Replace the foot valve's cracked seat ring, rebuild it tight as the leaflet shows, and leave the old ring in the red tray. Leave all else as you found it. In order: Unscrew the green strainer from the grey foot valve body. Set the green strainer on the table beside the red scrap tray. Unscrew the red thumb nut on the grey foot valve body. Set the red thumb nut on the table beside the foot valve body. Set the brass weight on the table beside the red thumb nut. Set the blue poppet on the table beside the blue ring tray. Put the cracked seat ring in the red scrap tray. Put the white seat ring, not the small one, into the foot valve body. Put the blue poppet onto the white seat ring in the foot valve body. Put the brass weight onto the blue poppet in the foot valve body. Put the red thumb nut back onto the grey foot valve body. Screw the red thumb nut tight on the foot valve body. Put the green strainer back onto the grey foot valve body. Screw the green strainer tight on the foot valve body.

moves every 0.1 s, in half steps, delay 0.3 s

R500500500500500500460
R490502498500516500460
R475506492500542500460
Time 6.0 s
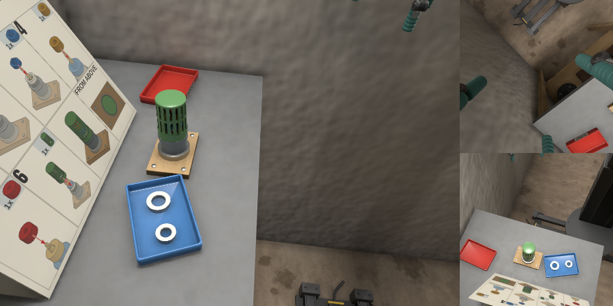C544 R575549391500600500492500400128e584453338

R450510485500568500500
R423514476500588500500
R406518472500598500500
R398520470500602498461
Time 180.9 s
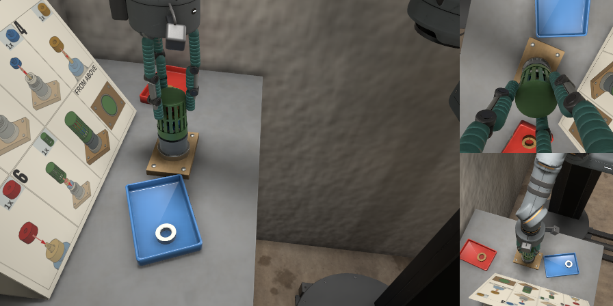C544 R482584367500600500433500425051e517465355

R500502500500610500500
R500502500500610500500
R500502500500610500500
R500502500500610500500
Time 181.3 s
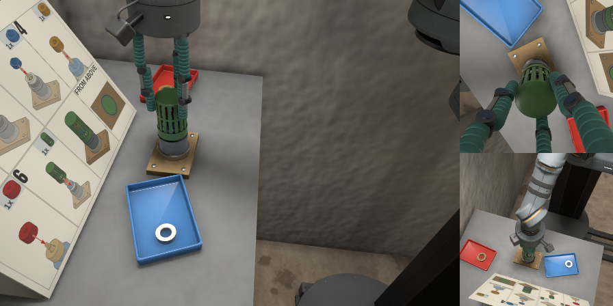C544 R482584367500600500400500498051e517465354

R502502500500608500500
R502502500500608500500
R502502500500608500500
R502502500500610500500
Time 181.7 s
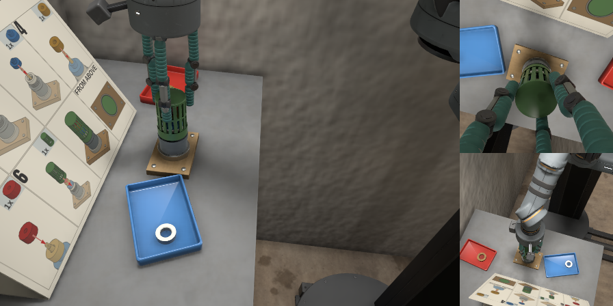C544 R482584367500600500431500572051e516466352

R502502500500610500500e499502498
R502502500500602500500
R502502500500564500500
R502502500500524500500
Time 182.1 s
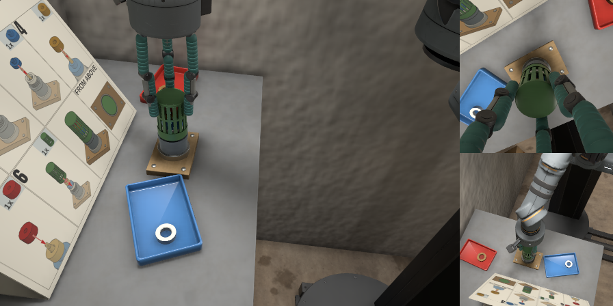C544 R482584367500600500505500600051e516466350

hold
hold
R502502500500498500510
hold
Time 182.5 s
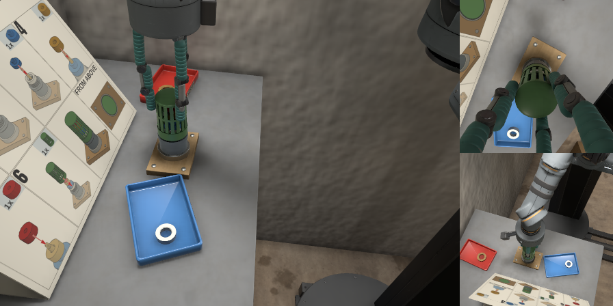C544 R482585367500600500543500590051e516466350

hold
hold
R498498500500492500500
R498498500500454500500
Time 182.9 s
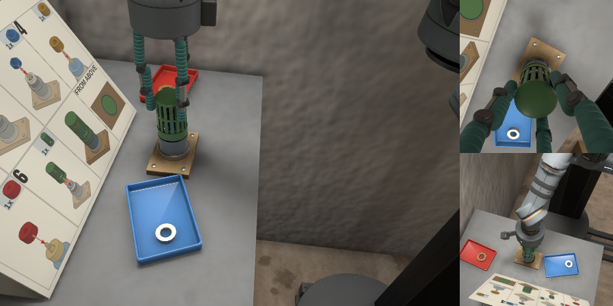C544 R482585367500600500543500590061e516467350

R500500500500414500500
R502500500500396500500
R500500500500390500500
R498500500500390500500
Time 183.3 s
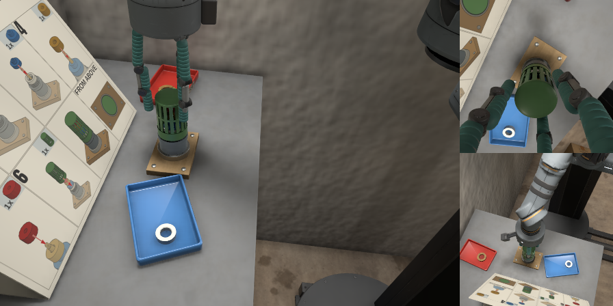C544 R482585367500600500521500598061e516466350

R498500500500390500500
R500500502500392500500
R500500502500390500500
R500500500500390500500
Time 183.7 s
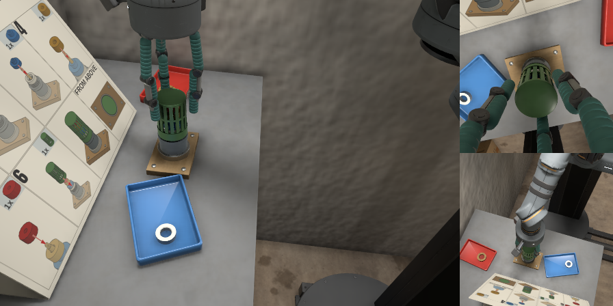C544 R482585367500600500443500582061e516466352

R500500498500390500500
R500500500498392500500
R500500500498390500500
R500500500500392500500
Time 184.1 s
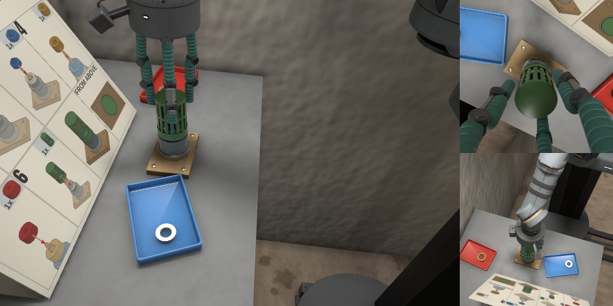C544 R482585367500600501401500514061e516465353

R500500500500392500500
R500500500500390500500
R500500500498392500500
R500500500498392500500
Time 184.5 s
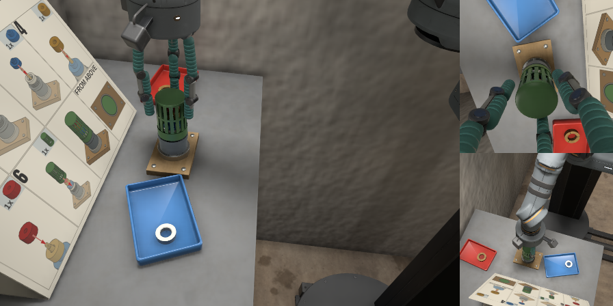C544 R482585367500600500422500437061e517465355

R500500500500392500500
R500500500500390500500
R500500500500390500500
R500500500500392500500
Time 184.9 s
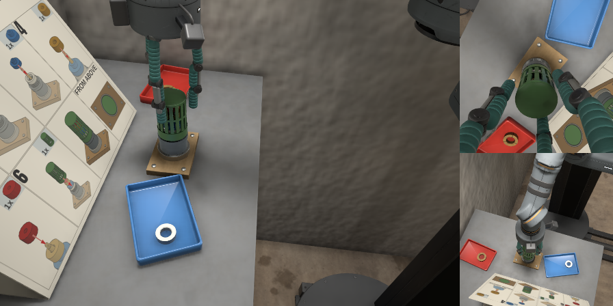C544 R482585367500600500492500400061e518465357

R500500500500390500500
R500500500500390500500
R500500500500392500500
R500500500500390500500
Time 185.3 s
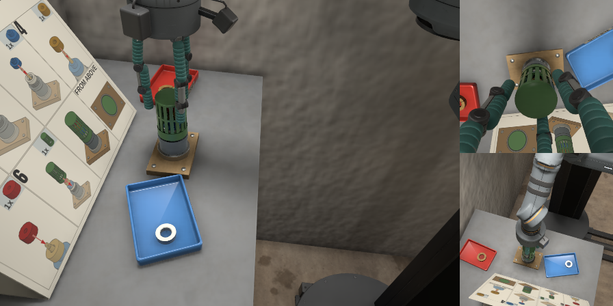C544 R482585367500600500568500426061e519466358

R500500500500390500500
R500500500500392500500
R500500500500392500500
R500502500500390500500
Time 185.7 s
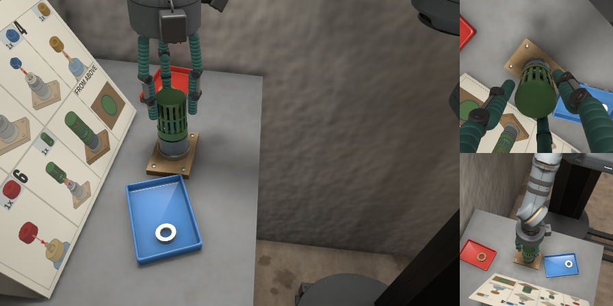C544 R482585367500600500600500500061e520466359

R500502500500398500500
R500500500500438500500
R500498502500478500500
hold
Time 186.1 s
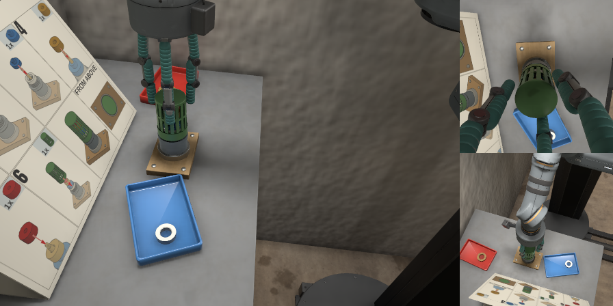C544 R482585367500600500569500572061e520467360

R500500500500500500479
hold
hold
hold
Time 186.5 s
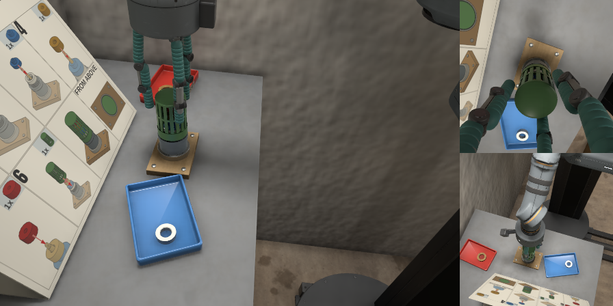C544 R482585367500600500554500584061e521467361

R500500500
hold
R500500500500508500500
R500500500500546500500
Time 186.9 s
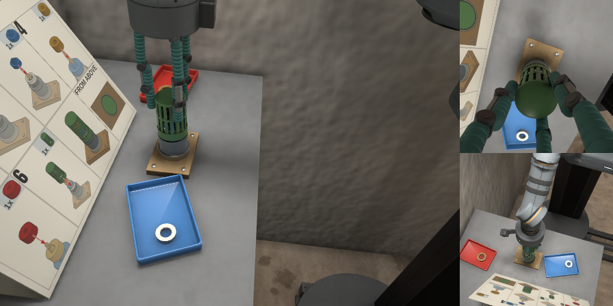C544 R482585367500600500554500584052e520467361

R500500500500586500500
R500500500500606500500
R500500500500610500500
R500500500500608500500
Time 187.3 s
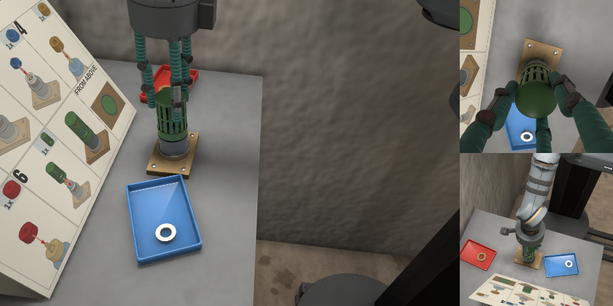C544 R482585367500600500572500569051e520467360

R500500500500608500500
R500500500500610500500
R500500500500610500500
R500500500500608500500
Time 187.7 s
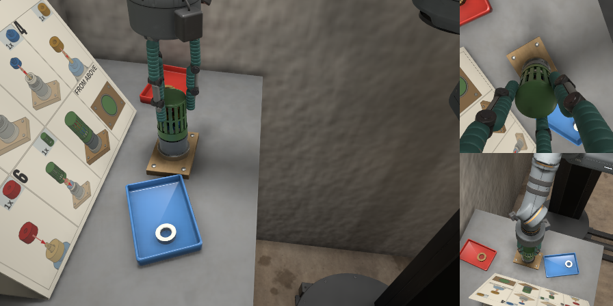C544 R482585367500600500600500495051e519466359

R500500500500608500500
R500500500500608500500
R500500500500610500500
R500500500500610500500
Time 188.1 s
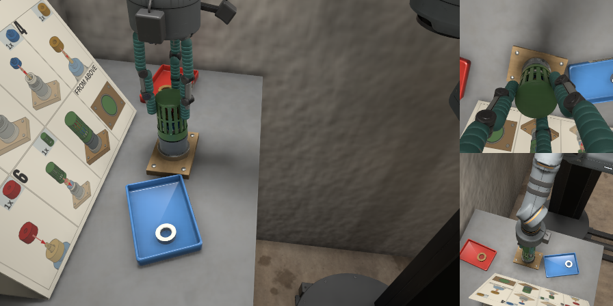C544 R482585367500600500565500424051e518466358

R500500500500610500500
R500500500500610500500
R502500500500610500500
R502500500500608500500
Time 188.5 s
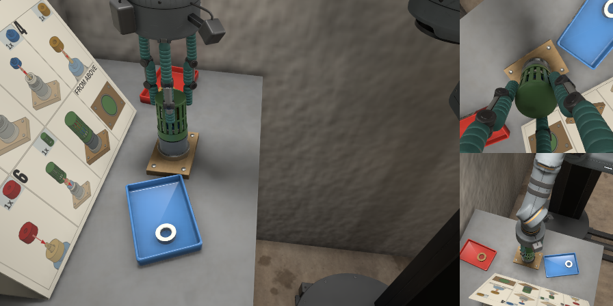C544 R482585367500600500488500401051e517466356

R502500500500610500500
R502500500500610500500
R502500500500610500500
R502500500500610500500
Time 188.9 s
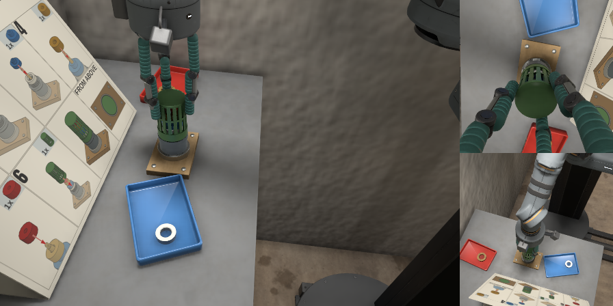C544 R482585367500600500420500440051e516466355

R502500500500610500500e500500498
R502500500500608500500
R502500500500610500500
R502500500500610500500
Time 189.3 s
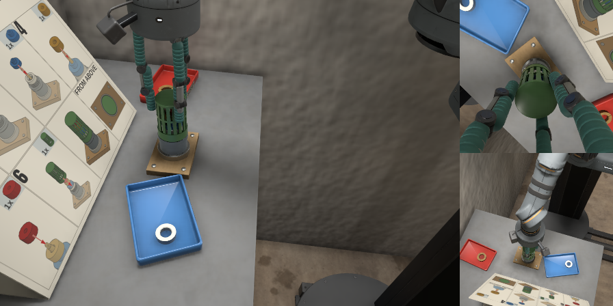C544 R482585367500600500402500519051e516466354

R502500500500610500500
R502500500500608500500
R502500500500608500500
R502500500500608500500
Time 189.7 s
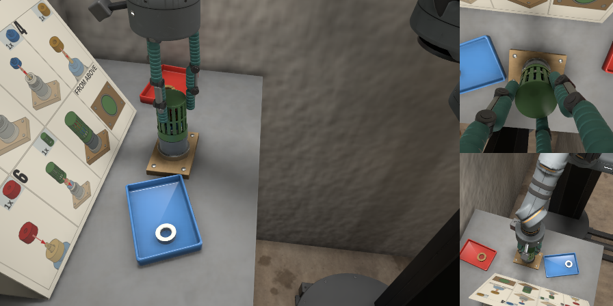C544 R482585367500600500447500585051e516466352

R502500500500602500500
R502500500500564500500
hold
hold
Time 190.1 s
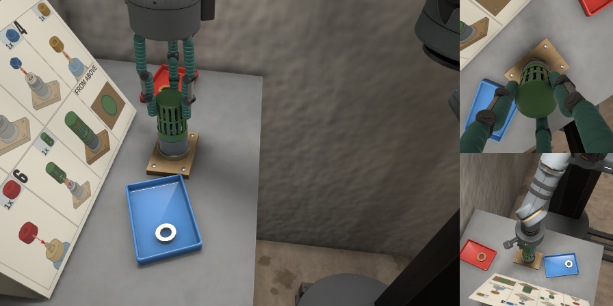C544 R482585367500600500525500597051e516467350

R502500500500500500500
hold
R502500500500500500510
hold
hold
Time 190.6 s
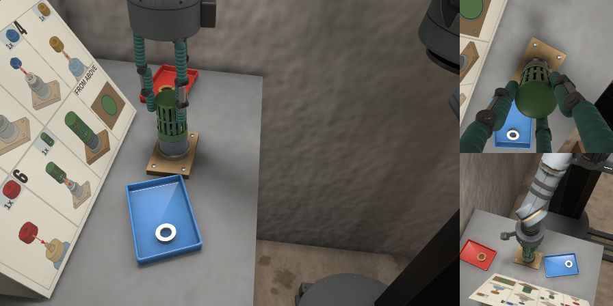C544 R482585367500600500543500590051e516467350

hold
R498500500500492500500
R498500500500452500500
R500500500500412500500
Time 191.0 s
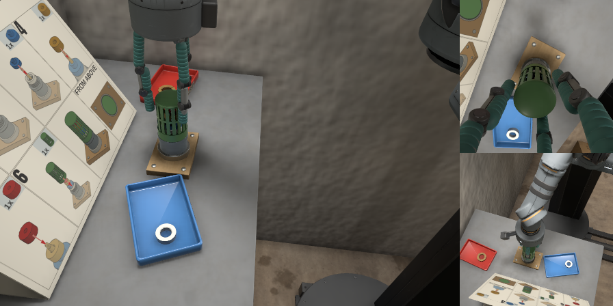C544 R482585367500600500543500590061e516467350

R500500500500392500500
R500500500500390500500
R500500500500390500500
R500500500500398500500
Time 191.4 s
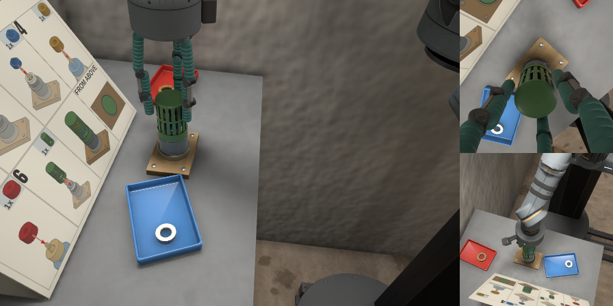C544 R482585367500600500500500600061e516467351

R500500500500436500500
R500500500500478500500
hold
R500500500500500500479
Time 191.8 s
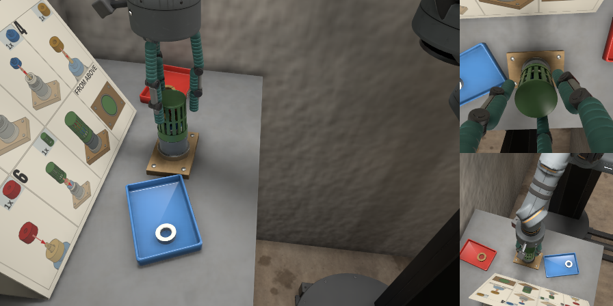C544 R482585367500600500431500572061e516466352

hold
hold
hold
hold
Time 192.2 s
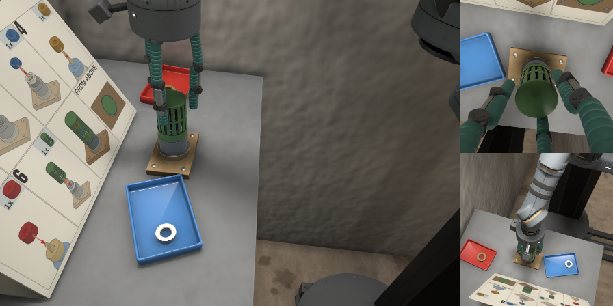C544 R482585367500600500427500569057e516466352

hold
R500500500500508500500
R502500500500548500500
R502500500500588500500
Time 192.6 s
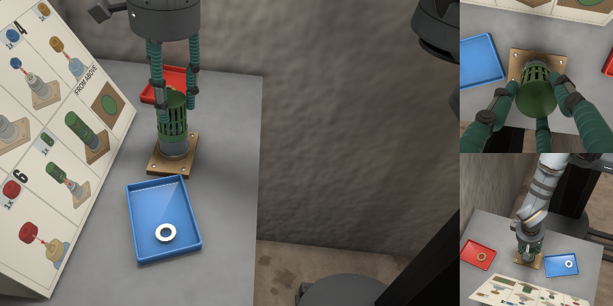C544 R482585367500600500427500569051e516466352

R502500500500608500500
R502500500500612500500
R503500503500618500500e502500499
R502500500501614502500
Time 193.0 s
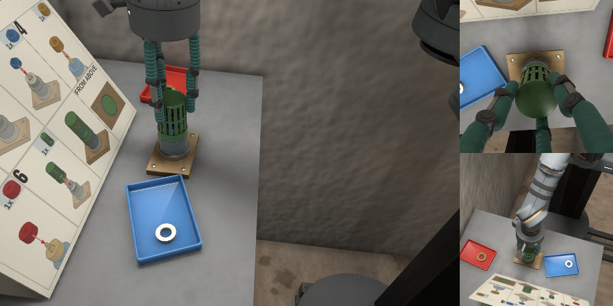C544 R482585367500600500463500593051e516467351

R504500501500578502500
R501498502500536500500
hold
R502498500
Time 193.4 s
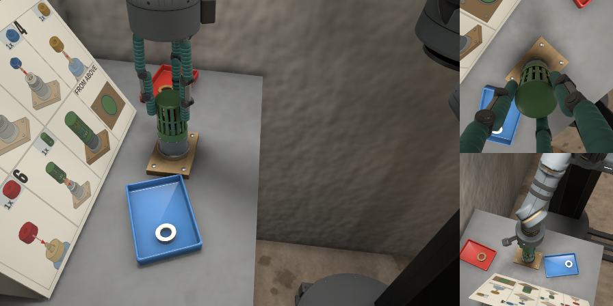C544 R482586367500600500534500594052e516467350

R502498500500506500506
hold
R502498500500504500515
hold
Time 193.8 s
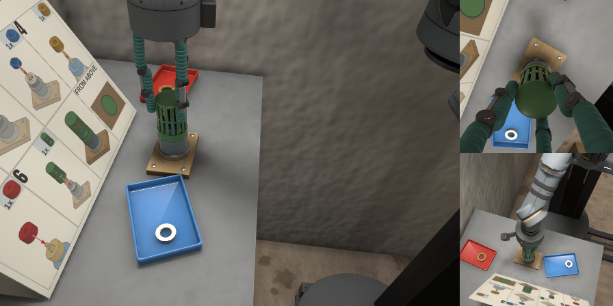C544 R482586367500600500540500592051e516467350

hold
hold
R498498500
R498482500
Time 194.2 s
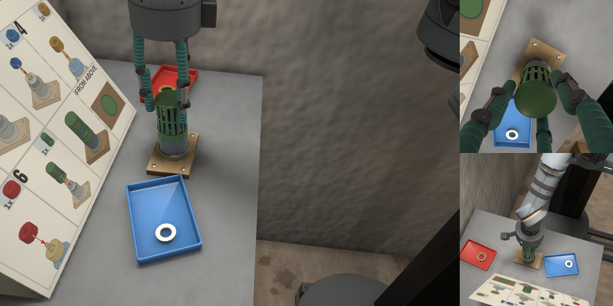C544 R482585367500600500542500591066e516467350

R500462500
R504430499
R513410497500498500540
R538414489500484500540
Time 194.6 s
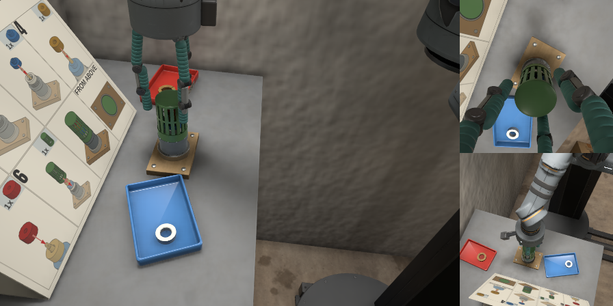C544 R482583367500600500542500591067e518465349

R567434482500470498540
R580460479500462498540
R580478479499460498500
R564490483499460498500
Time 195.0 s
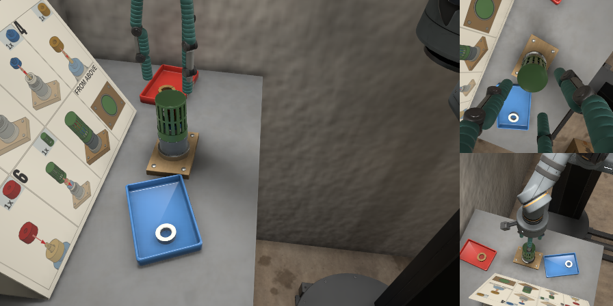C544 R487566365499600500535500594073e531454343

R540494489499464498500
R518498494499478498500
hold
R500502500500498498500
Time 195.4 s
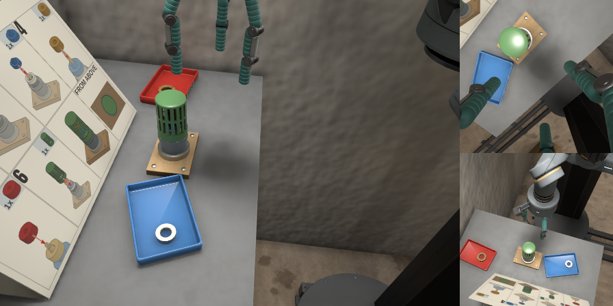C544 R502561361499600500507500600108e542448340

hold
hold
hold
hold
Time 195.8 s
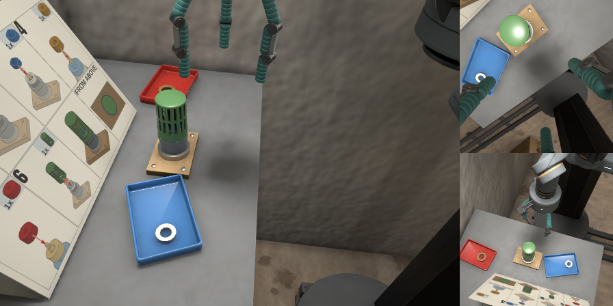C544 R503561360500600500500500600110e542448340

hold
hold
hold
hold
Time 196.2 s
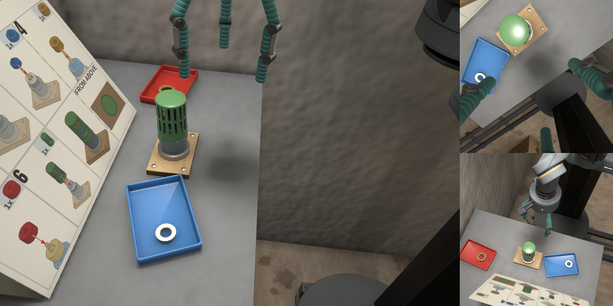C544 R503561360500600500500500600110e542448340

hold
hold
hold
hold
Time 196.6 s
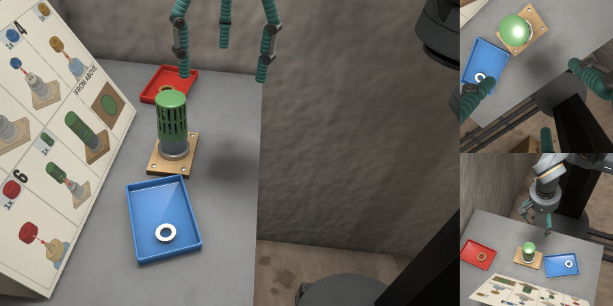C544 R503561360500600500500500600110e542448340

done
